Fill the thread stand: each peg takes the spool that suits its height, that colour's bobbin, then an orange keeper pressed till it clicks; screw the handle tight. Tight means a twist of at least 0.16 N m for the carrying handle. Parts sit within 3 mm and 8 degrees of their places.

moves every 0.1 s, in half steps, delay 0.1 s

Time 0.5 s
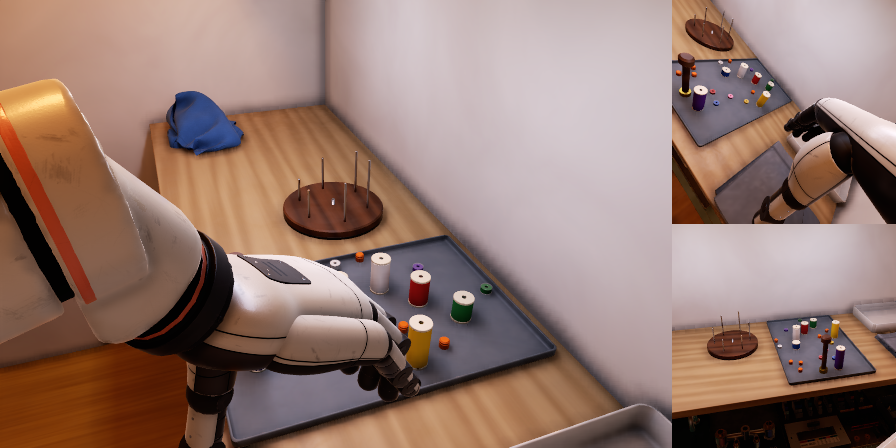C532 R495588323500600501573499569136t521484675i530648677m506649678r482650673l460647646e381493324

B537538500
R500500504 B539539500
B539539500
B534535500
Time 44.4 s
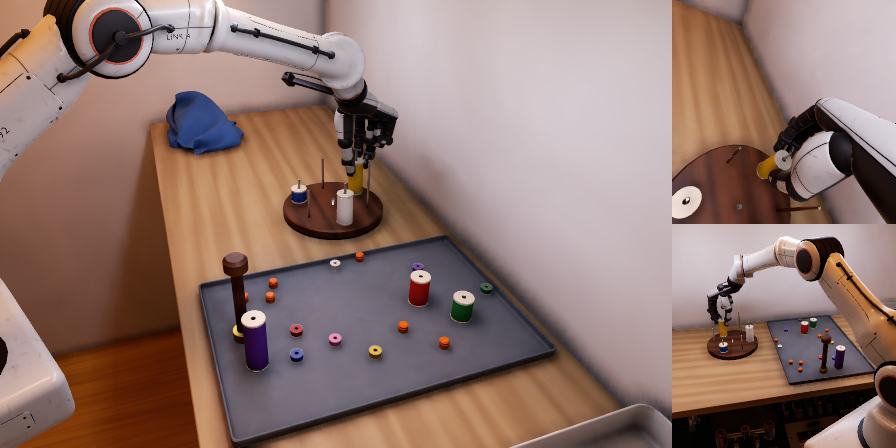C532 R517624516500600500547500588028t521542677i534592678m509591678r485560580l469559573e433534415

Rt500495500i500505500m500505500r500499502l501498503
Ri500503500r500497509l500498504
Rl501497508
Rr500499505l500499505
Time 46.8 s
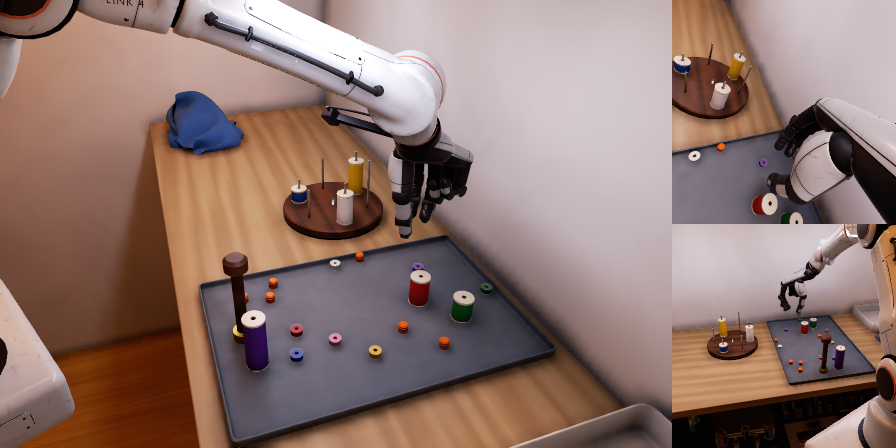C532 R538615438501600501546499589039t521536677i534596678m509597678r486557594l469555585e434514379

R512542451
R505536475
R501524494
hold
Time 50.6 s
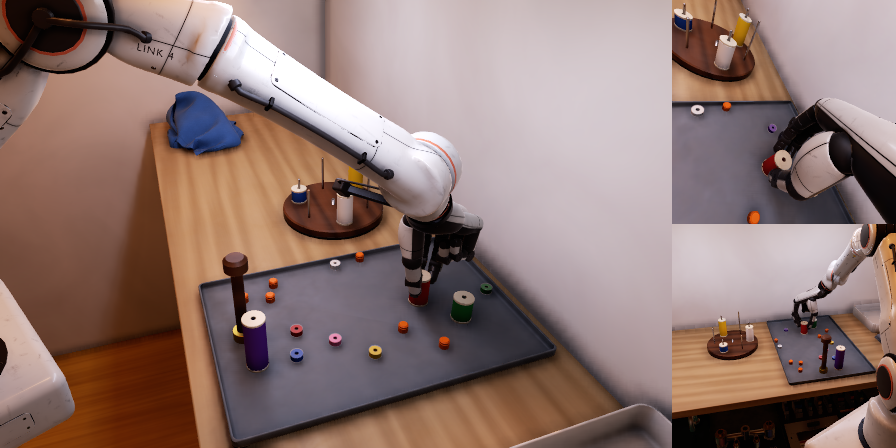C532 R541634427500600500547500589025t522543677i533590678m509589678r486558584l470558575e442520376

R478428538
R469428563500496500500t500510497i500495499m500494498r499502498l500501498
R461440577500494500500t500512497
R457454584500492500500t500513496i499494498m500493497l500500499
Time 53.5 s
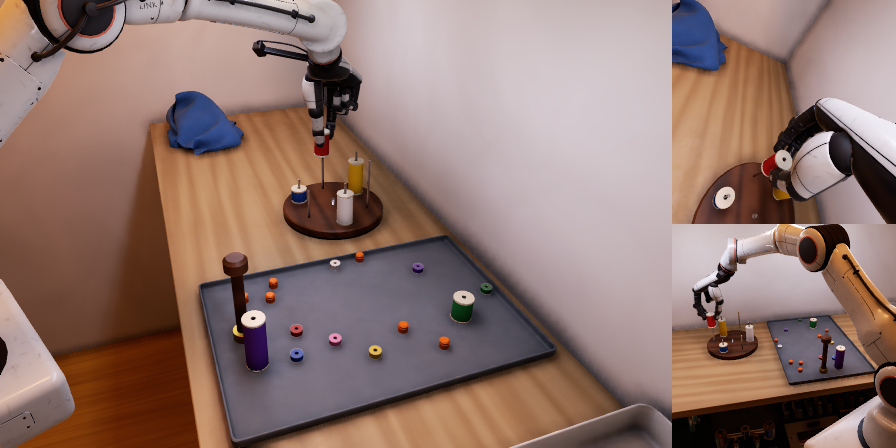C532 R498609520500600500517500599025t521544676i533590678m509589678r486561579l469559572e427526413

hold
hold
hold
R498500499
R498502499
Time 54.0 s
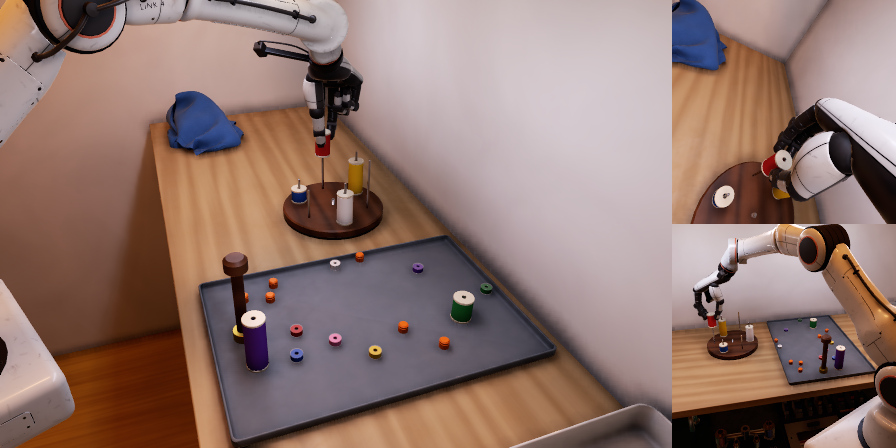C532 R498609520500600500517500599025t521544676i533590678m509589678r486561579l469559572e427526413

R498504499
R498506499
R499508497
R499508497
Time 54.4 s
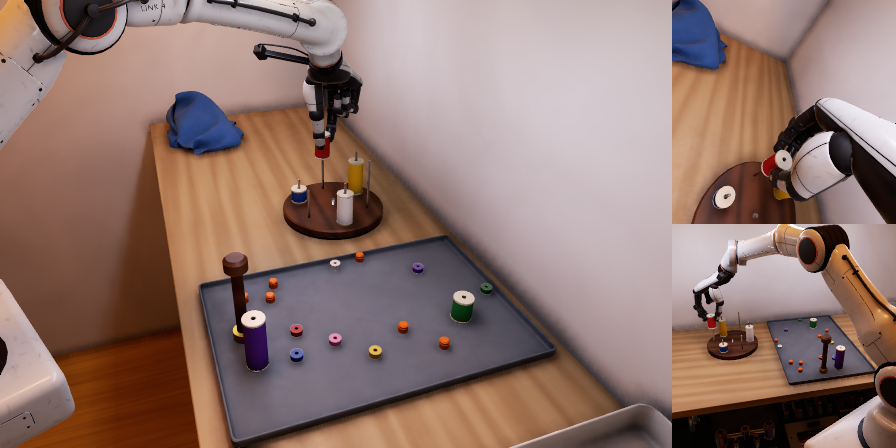C532 R498611520500600500517500599025t521544676i533590678m509589678r486561579l469559572e427526414

R499506497
hold
hold
Rt500512497m500493497
hold
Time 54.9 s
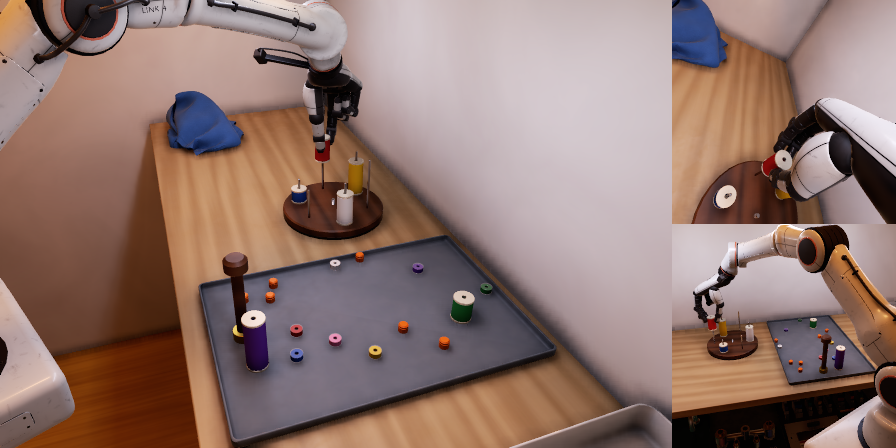C532 R498612520500600500517500599025t521544676i533590678m509589678r486561579l469559572e427527414

R499506497
R499524497
R501546498
R501562498
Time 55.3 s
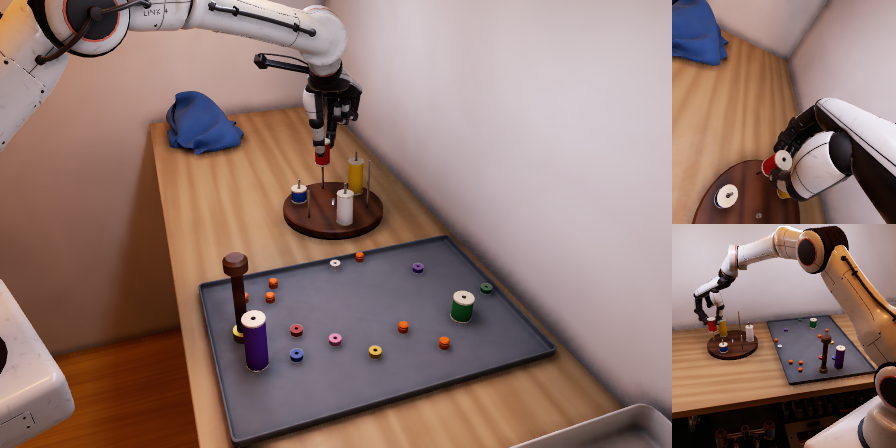C532 R498616520500600500517500599025t521543676i533590678m509589678r486561579l469559572e428527414

R499562497
R498548496
R499532497
R499518497
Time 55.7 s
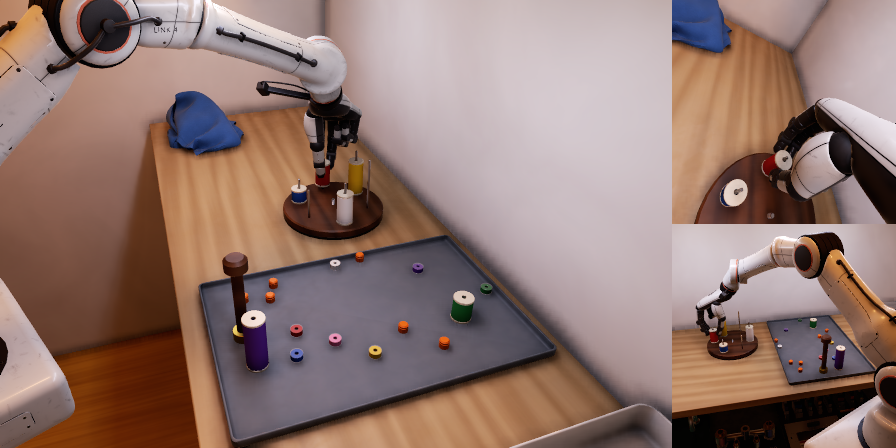C532 R498628520500600500517500599025t521543676i533590678m509589678r486561579l469559572e429531416

R499508497
hold
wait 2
Rt500506499i500497500m500497499
Rt501500500i500499500m500499500
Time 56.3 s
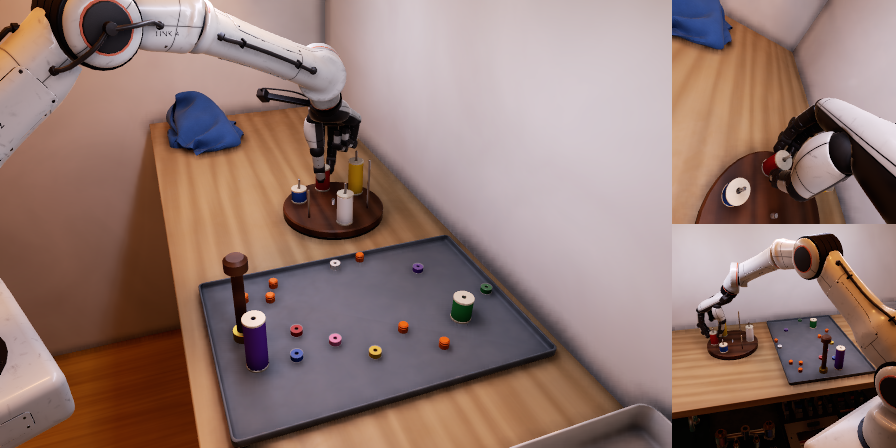C532 R498630520500600500517500599025t521543676i533590678m509589678r486561579l469559572e430532416

Rt500499500i500501500m500501500
Rt500499500i500502500m500502500
Rt500498500i500503500m500503500
Rt500498500i500503500m500503500
Rt500495500i500505500m500506500r500500504l501498505
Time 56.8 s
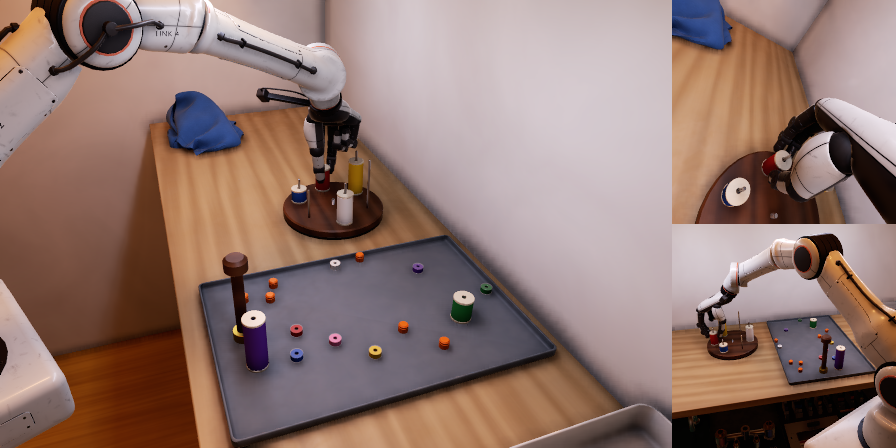C532 R498630520500600500517500599029t522541677i534592678m509591678r486561579l469559572e430532416

Ri500503500r500498505
Ri500502500m500503500r500497510l501497508
Rl500499505
R499484497r500500505l500500504
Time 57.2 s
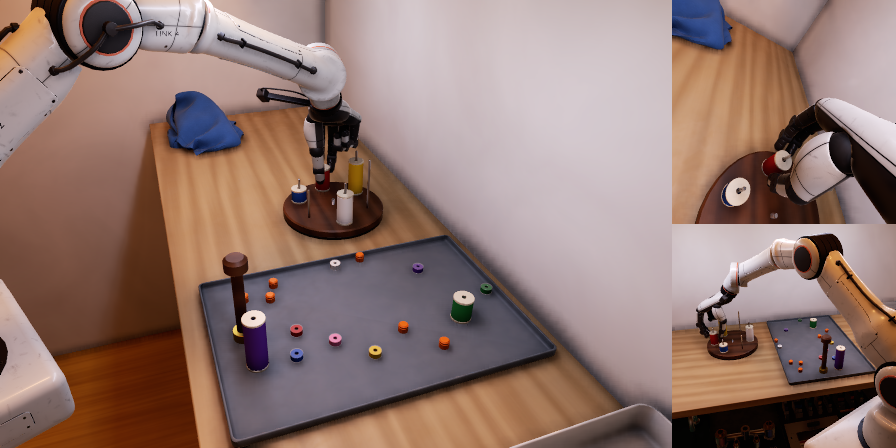C532 R498630520500600500517500599039t521536677i534596678m509597678r486559585l469557577e430532416

R499462497r500500503l501500502
R502434492r500500503l501500502
R510414483l501500502
R521414463r500499502l500500502
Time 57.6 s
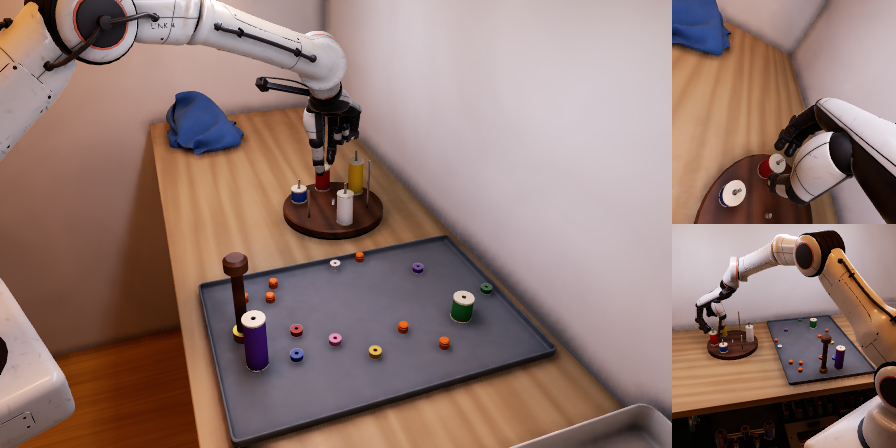C532 R498623520500600500517500599039t521536677i534596678m509597678r486558591l470556582e429529415

R535432439500502500500
R545454420499504502500l500499501
R548472412499506502500r500500501l501499501
R551484410
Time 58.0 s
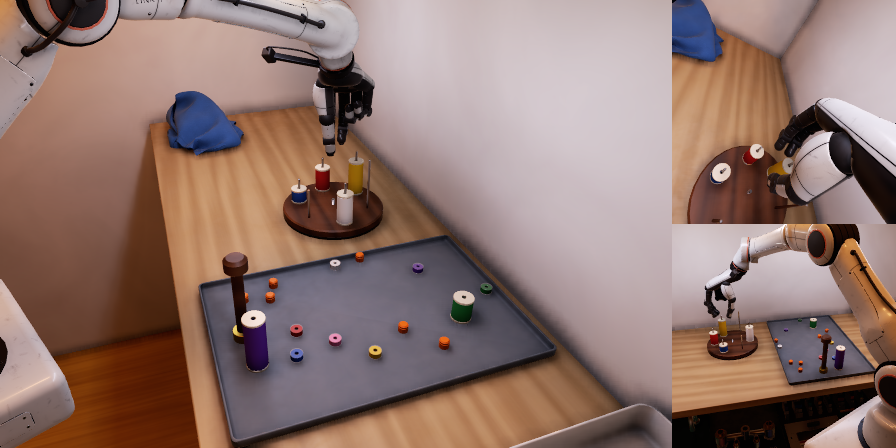C532 R505608508501600501518499598039t521536677i534596678m509597678r486557593l469556584e428522407

R552490408497506501500
R551496410499506502500
R552502408499506502500
R553506406497508501500
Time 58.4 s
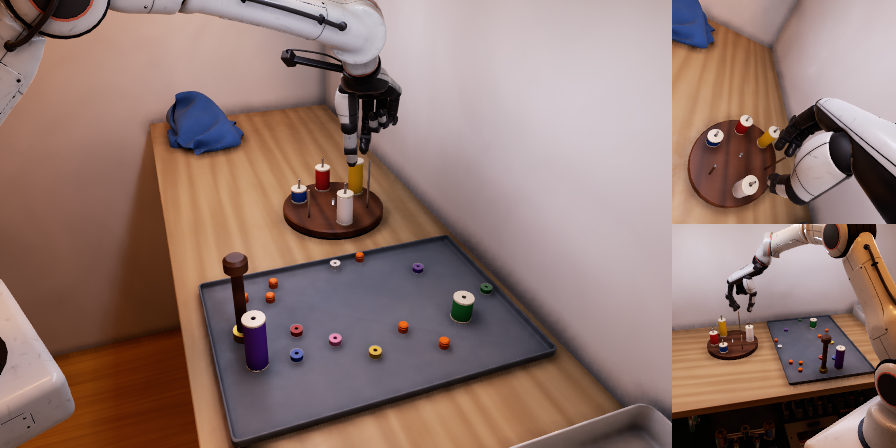C532 R516605489500600501522499597039t521536677i534596678m509597678r486557594l470555585e430518398

R551506410497508501500
R551510410498508499500
R550510411498506499500
R550512409498506499500
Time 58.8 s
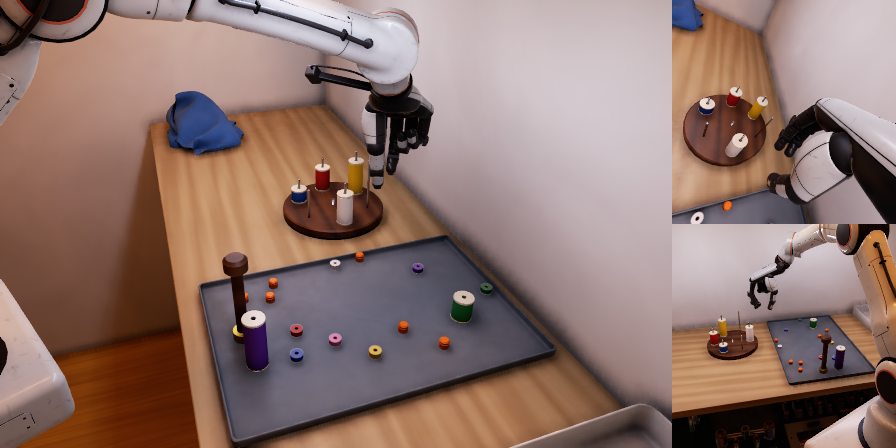C532 R528607469500600501528499596039t521536677i534596678m509597678r486557594l470555585e434517391

R551512410500508500500
R549514413499508502500
R550516411497506501500
R549518413498506499500
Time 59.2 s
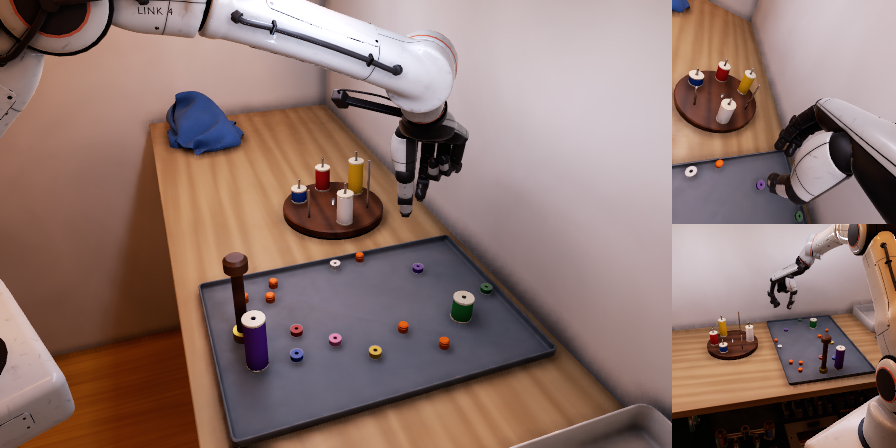C532 R539610449500600501533500594039t521536677i534596678m509597678r486557594l470555585e439519384

R548520415500506500500
R547524414500506500500
R547532414
R542540425498504499500
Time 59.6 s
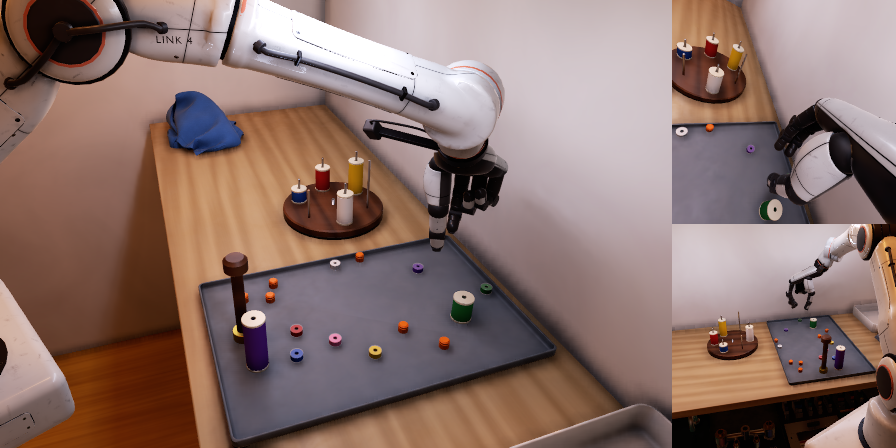C532 R550615430500600501537500593039t521536677i534596678m509597678r486557594l470555585e445524377

R535546439
R520544461
R508536482
R499522497
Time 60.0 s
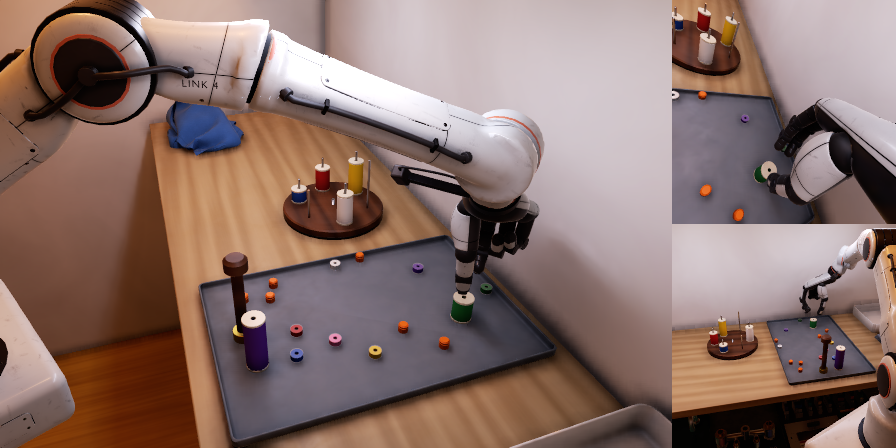C532 R558625417499600500539500592039t521536677i534596678m509597678r486557594l470555585e452531372

R497510501
hold
hold
hold
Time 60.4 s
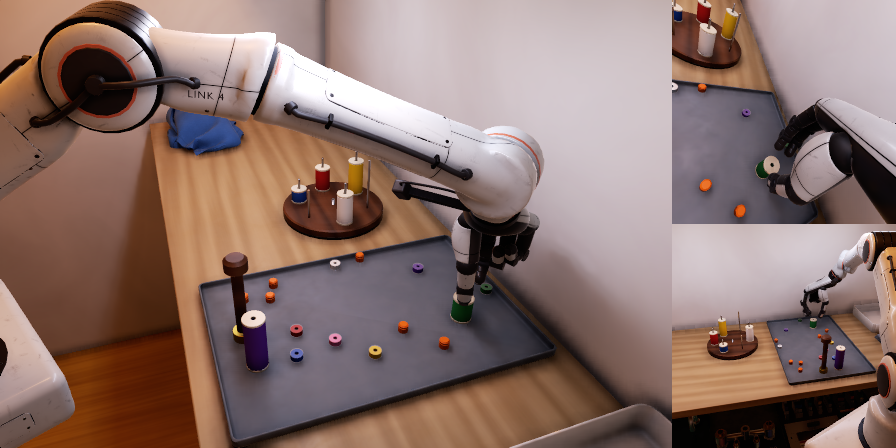C532 R558628416500600500539500592039t521536677i534596678m509597678r486557594l470555585e453533372

hold
hold
R495496502
R494496503
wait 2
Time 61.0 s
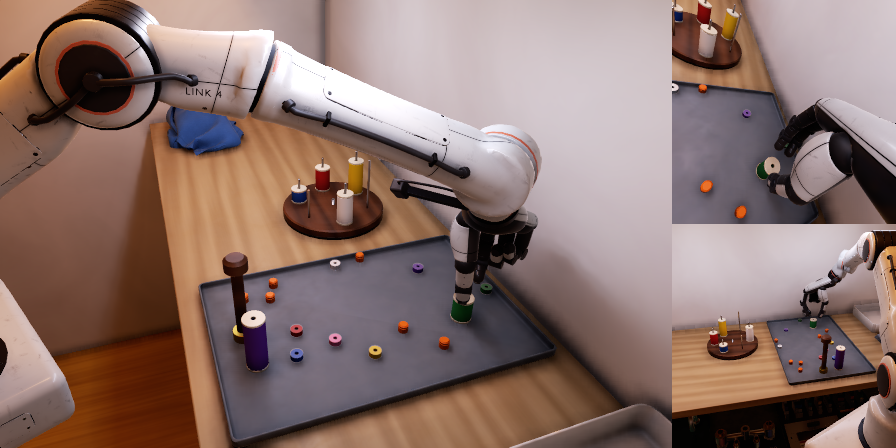C532 R558628417500600500539500592039t521536677i534596678m509597678r486557594l470555585e452532372

hold
R498516499
R497534501
R497546501
R498538499
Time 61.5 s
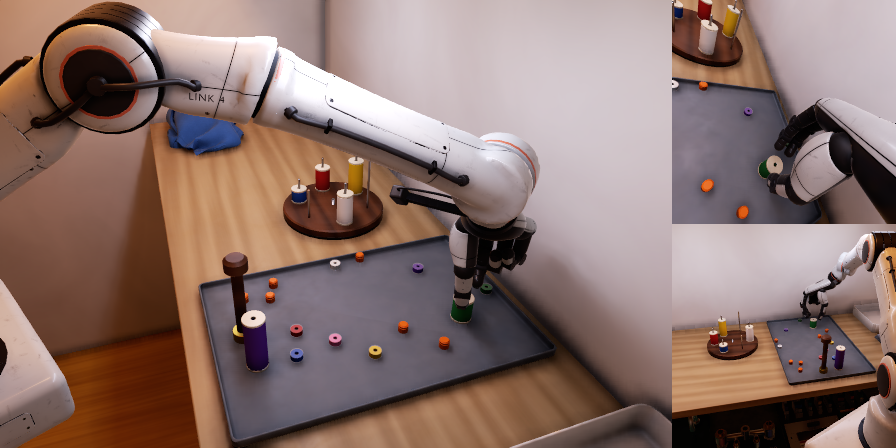C532 R558632417500600500539500592039t521536677i534596678m509597678r486557594l470555585e453533373

R497522498
hold
hold
hold
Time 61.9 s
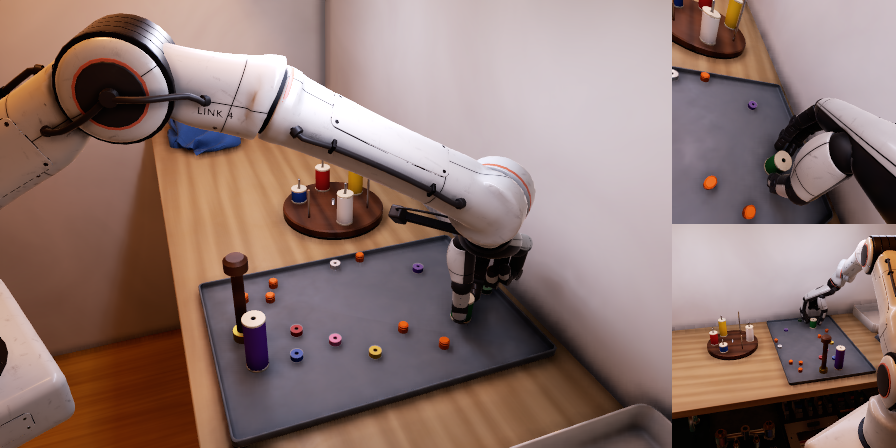C532 R558638417500600500539500592039t521536677i534596678m509597678r486557594l470555585e454535373

Rt500503500i500497500m500497500
Rt500506500i500495500m500494500
Ri500495500
Rt500505500i500495500m500494500
Rt500504500i500495500m500494500
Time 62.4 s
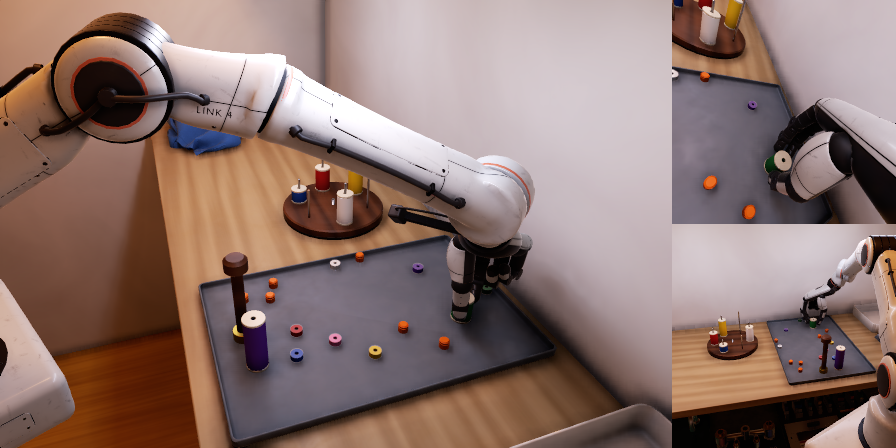C532 R558638417500600500539500592030t522541677i534592678m509592678r486557594l470555585e454535373

Rt500499500i500499500m500494500
Rt500504499i499499500m500499499r500500499
Rt500510497i499497499m500498498r500501496l500501497
Rt500512497i499496499r500500496l501500496
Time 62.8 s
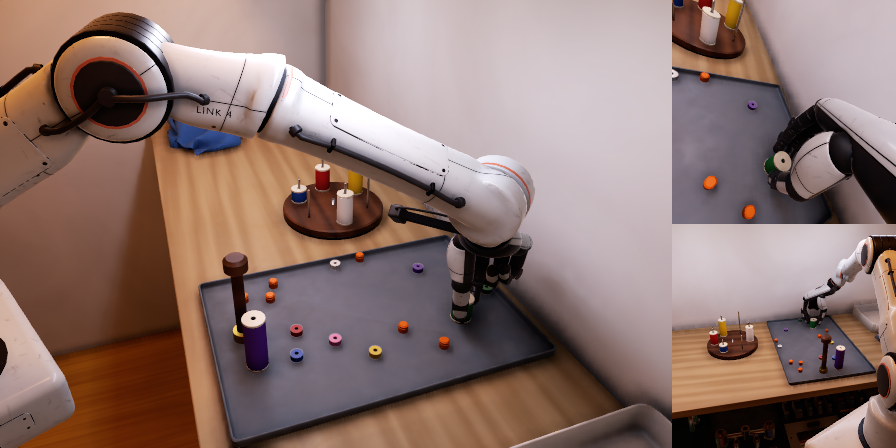C532 R558637417500600500539500592028t522540677i534590678m509588679r486557594l470555585e454535373

Rt500509497m500496498r500500496l501501496
Rt501509498i499494498m500495498r500500496l501501496
Rm500494498r500500496
Rr500501496l500501497
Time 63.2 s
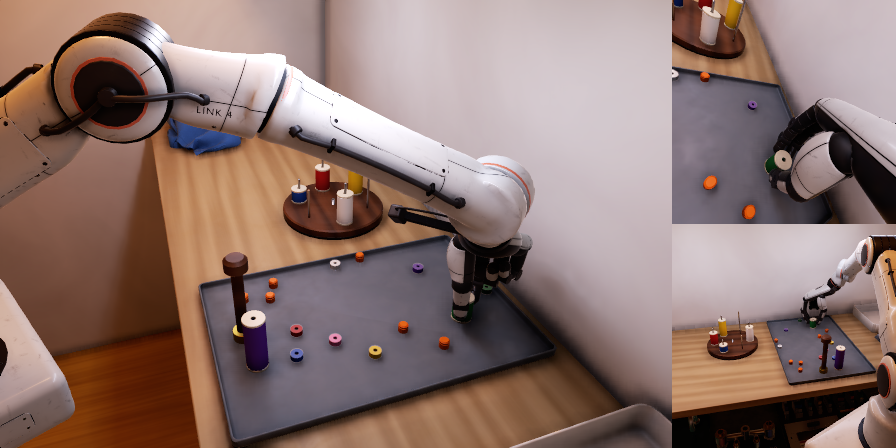C532 R558638417500600500539500592025t521543676i533590678m509589678r486557589l470556580e454535373

R497494501t501510498r500501496l500501497
R496474502t501511498r500501496l500501497
R490452510r499501496l500501497
R469438531t501512497r499501496l500501497
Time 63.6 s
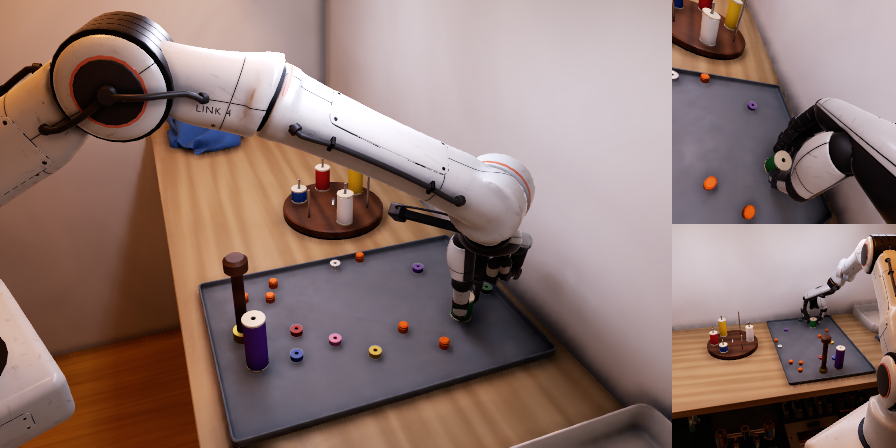C532 R558636417500600500539500592025t522542677i533589678m509588678r486558584l470558576e454534373

R447440553500498500500t500513497r499501497
R435450566500494500500i499494499m500494498r500502498l500501498
R430460571500492500500
R429464572499492502500r500502499
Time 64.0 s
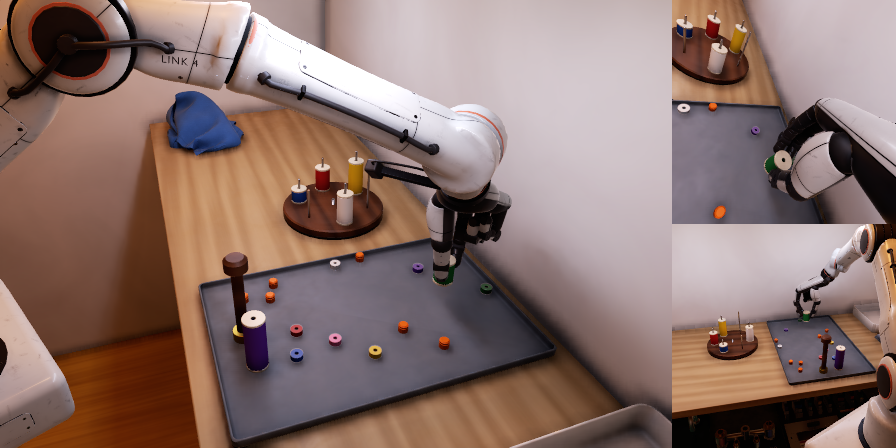C532 R548624427501600500537500593025t522543677i533590678m509589678r486559580l469559573e445524376

R429466572499492502500i499493498
R428472574500492500500
R428474574502492501500
R428474574501492503500
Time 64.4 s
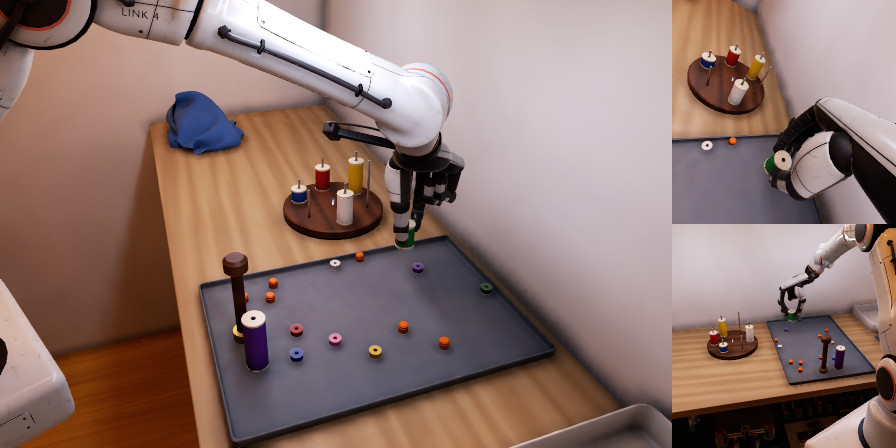C532 R533617443501600499532500595025t521543677i533589678m509589678r486561579l469560572e435515381

R429474572501492503500
R428476574502490501500
R428478574500490500500
R425480575500492500500
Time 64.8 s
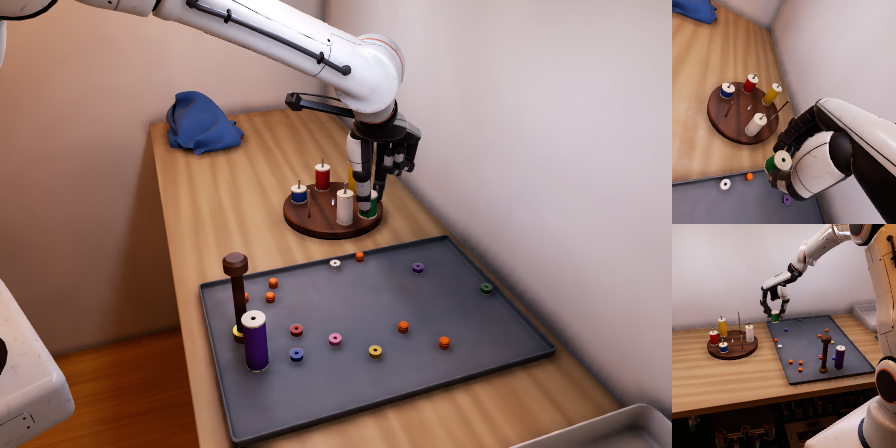C532 R518612460501600500526500597025t521543677i533589678m509589678r486561579l469560572e427511386

R426484573502492501500
R428488574502492501500
R431494573502494501500
R436504565502496501500
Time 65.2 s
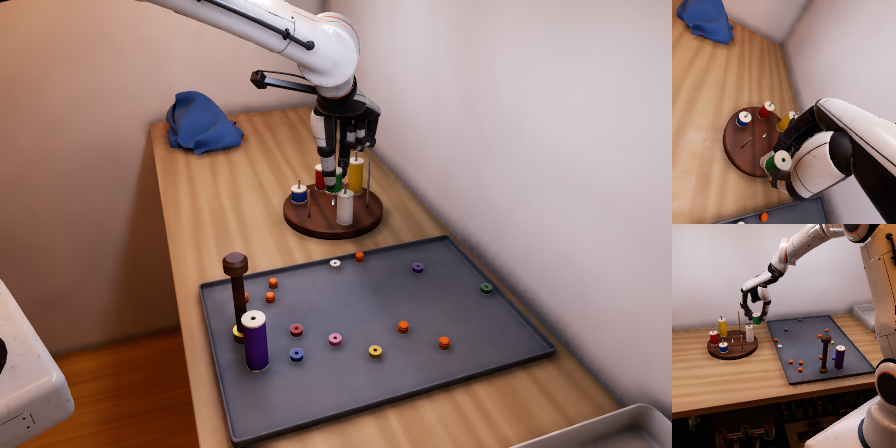C532 R502609477501600499520500598025t521543677i533589678m509589678r486561579l469560572e420508390

R449516549502496501500
R470526529
R488526509
R498516499
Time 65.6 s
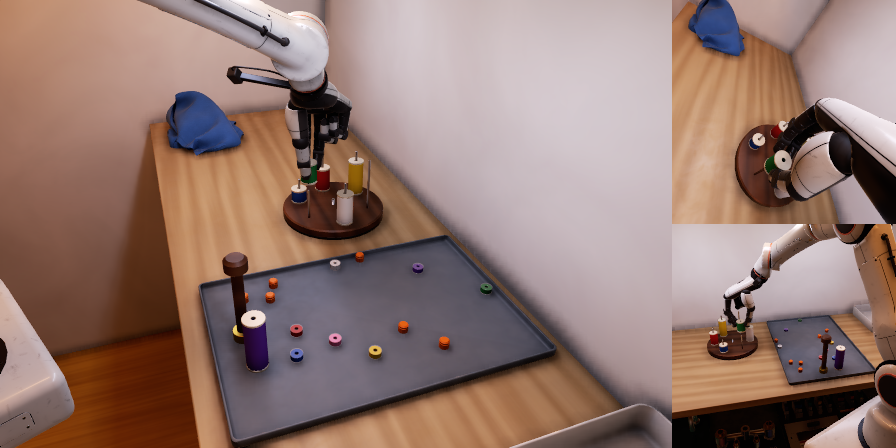C532 R492612488500600499517501599025t521543677i534589678m509589678r486561579l469560572e417508395

hold
hold
hold
hold
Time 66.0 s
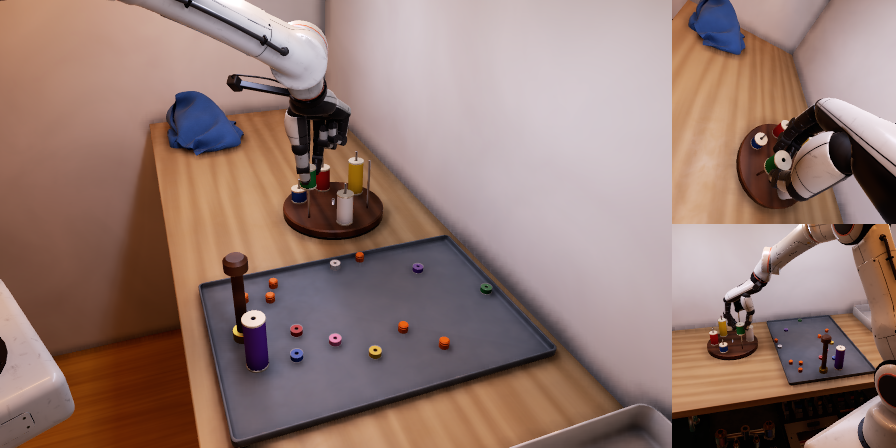C532 R491615489500600500517500599025t521543677i534589678m509589678r486561579l469560572e418509395

hold
R500498496
Rt501513497
hold
hold
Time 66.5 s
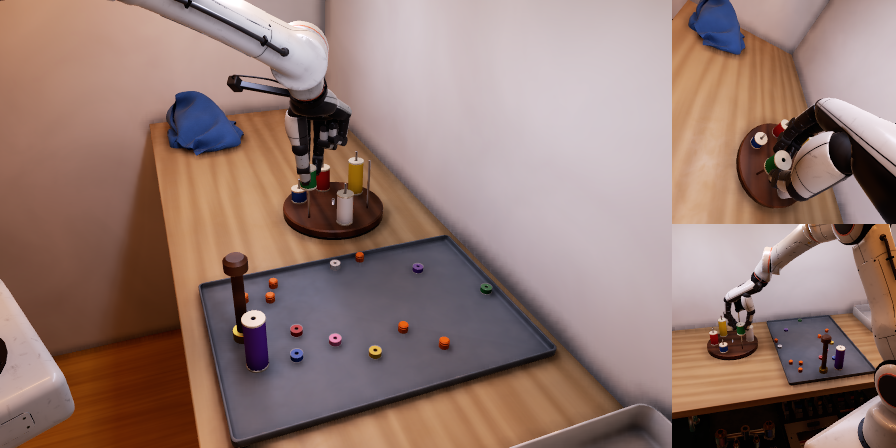C532 R492615488500600500517500599025t521543677i534589678m509589678r486561579l469560572e418508395

R500500500
R500502500
R500506500
R498508499
R499508497
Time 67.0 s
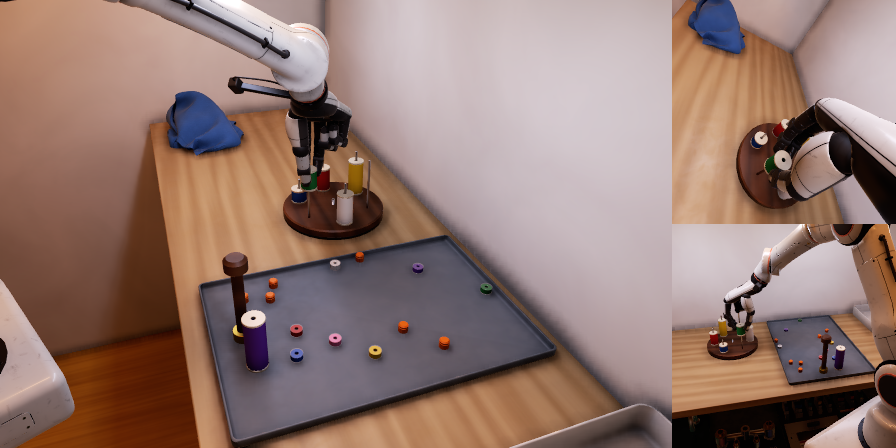C532 R492616489500600500517500599025t521543677i534589678m509589678r486561579l469560572e418509395

R499508497
R499506497
hold
hold
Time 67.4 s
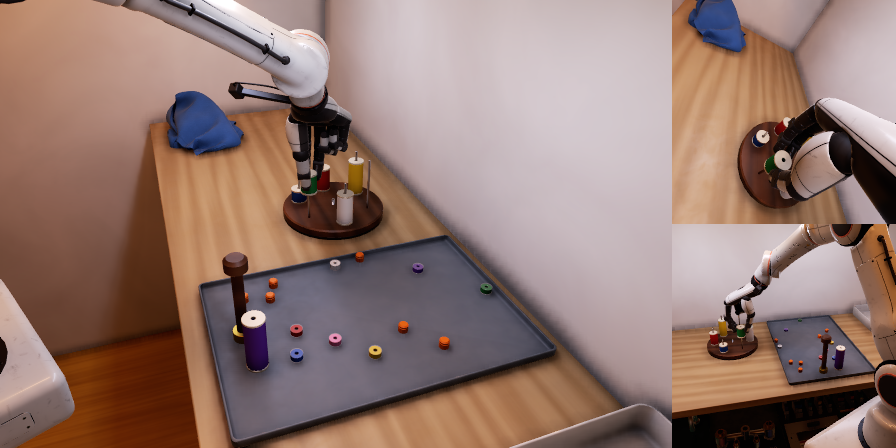C532 R492618488500600500517500599025t521543677i534589678m509589678r486561579l469560572e419509396

hold
R498514499
R498530499
R498546499
R499552497
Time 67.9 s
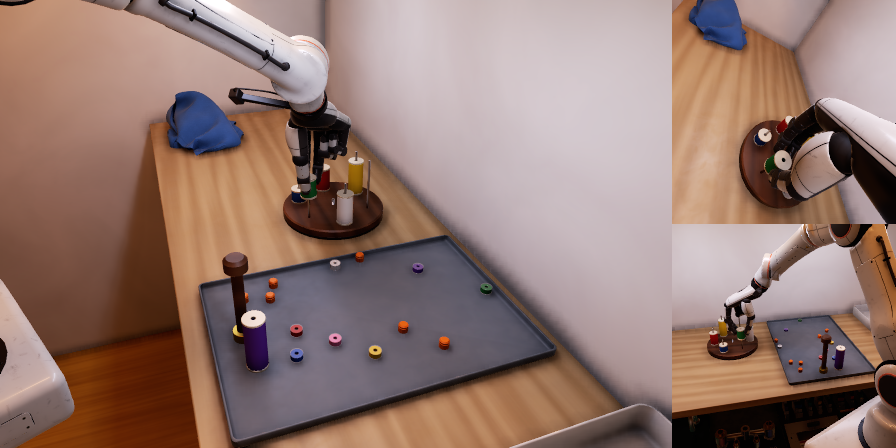C532 R492621489500600500517500599025t521543677i534589678m509589678r486561579l469560572e420510397

R499548497
R499534497
R499520497
R499510497
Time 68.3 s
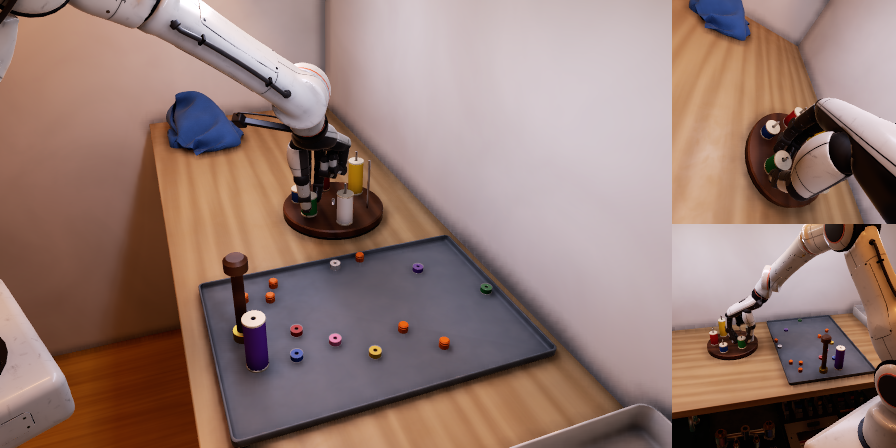C532 R492631489500600500517500599025t521543677i534589678m509589678r486561579l469560572e423513399

hold
hold
R498498499
hold
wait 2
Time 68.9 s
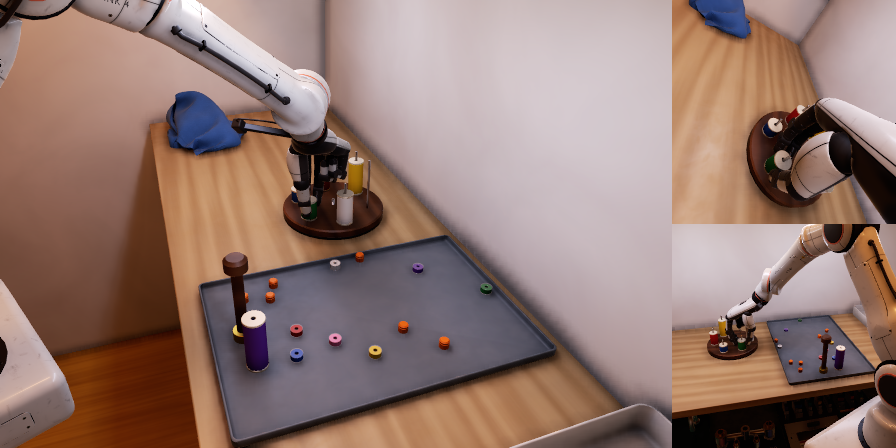C532 R492633489500600500517500599025t521543677i534589678m509589678r486561579l469560572e423514400

Rt501507498i500497499m500497499
Rt499500500i500499500m500499500
Rt500499500i500501500m500501500
Rt500499500i500502500m500502500
Rt500498500i500503500m500503500
Rt500498500i500503500m500503500
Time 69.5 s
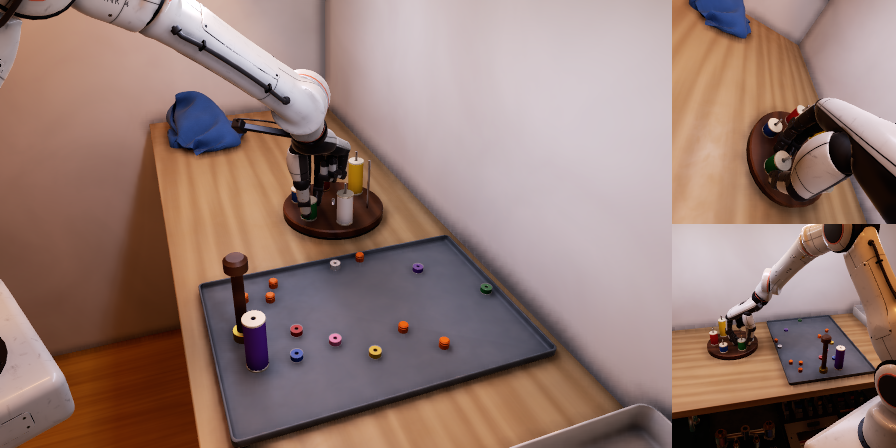C532 R492633489500600500517500599028t521541677i534591678m509590678r486561579l469560572e423514400

Rt500494500i500506500m500506500r500500504l501498504
Rt500496500i500504500r500498505l500498504
Rr500497510l501497508
Rl500499505
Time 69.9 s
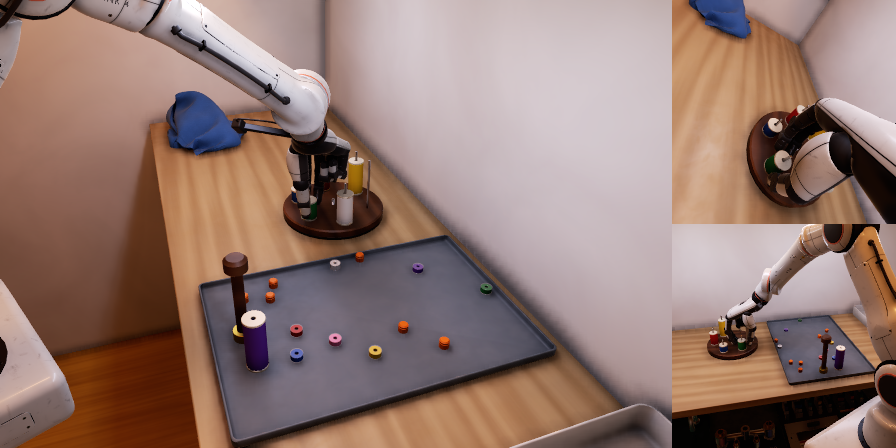C532 R492633489500600500517500599039t521536677i534596678m509596678r486560583l469558575e423514400

Rr500500505l500500505
Rt500501500r500500503l500500502
R499484497r500500503l501500502
R499460497l501500502
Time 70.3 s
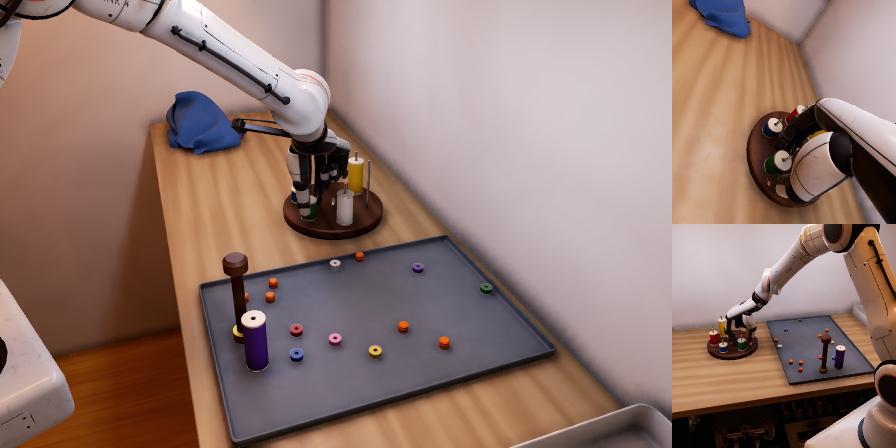C532 R492633489500600500517500599040t521536677i534596678m509597678r486558590l469557581e423514400

R498434487r500499502l501500502
R496418466500502500500l500499502
R493420439500506500500
R491434414499508502500l500499501
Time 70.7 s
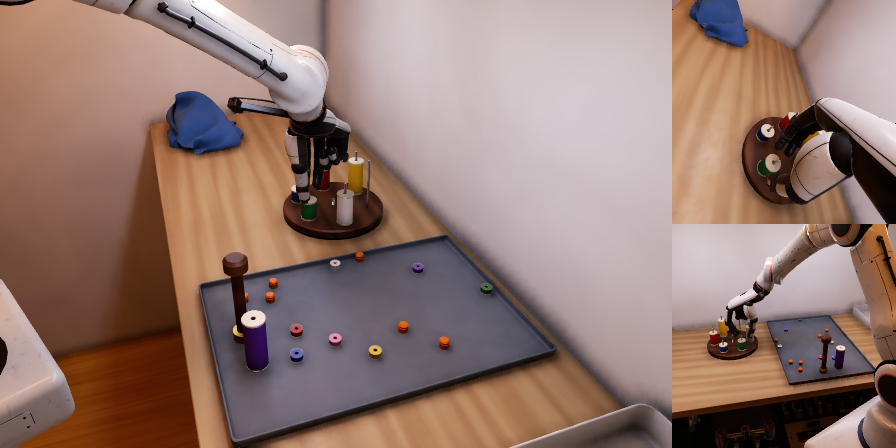C532 R491621485501600501518499598039t521537677i534596678m509597678r486557593l470556584e418509395

R487452401499510502500
R488462396497512501500
R487466394496512502500
R486470391498514503500
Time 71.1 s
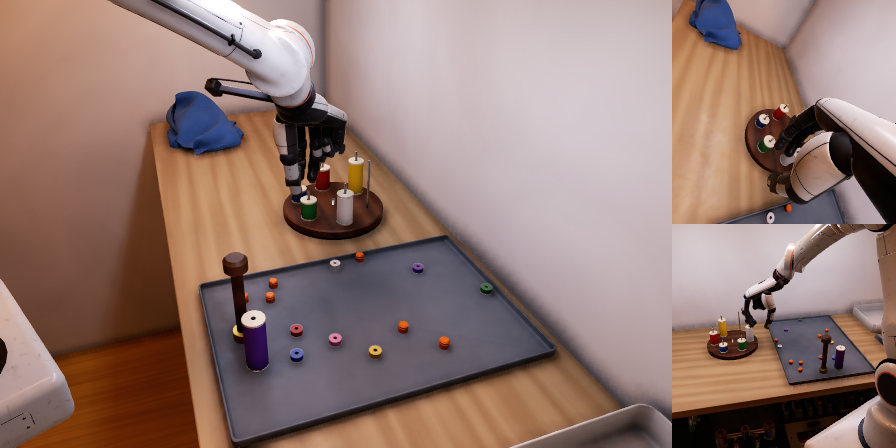C532 R489609466501600501525499597039t521537677i534596678m509597678r486557594l469555585e407500381

R485474388498516503500
R483476389497516501500
R483480392496514502500
R483480392496514502500
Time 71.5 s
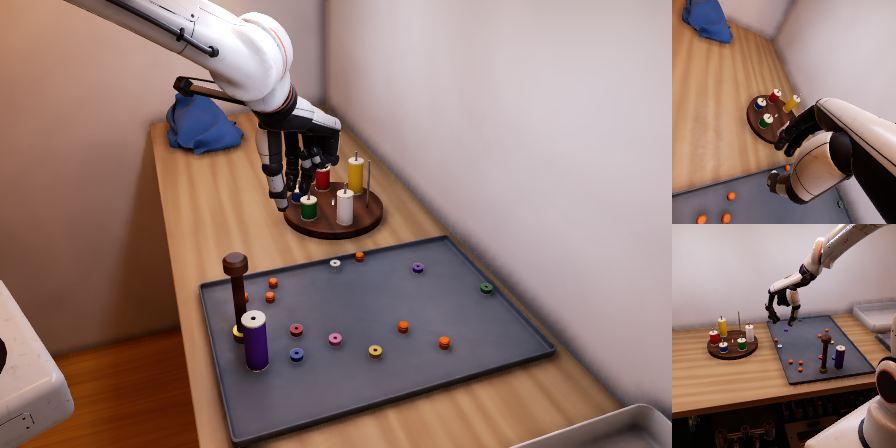C532 R486603442501600502536498593039t521537677i534596678m509597678r486557594l469555585e393495370

R483480389496516502500
R482480391496516502500
R482484391496514502500
R482490391495512502500
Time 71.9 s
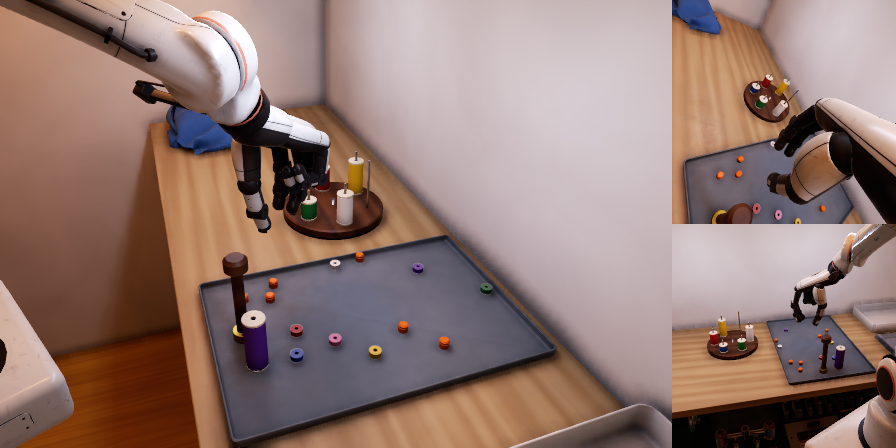C532 R482598419501600502547498588039t521537677i534596678m509597678r486557594l469555585e379493363

R482510393496512502500
R484538403496510502500
R487562426
R492574454496502502500
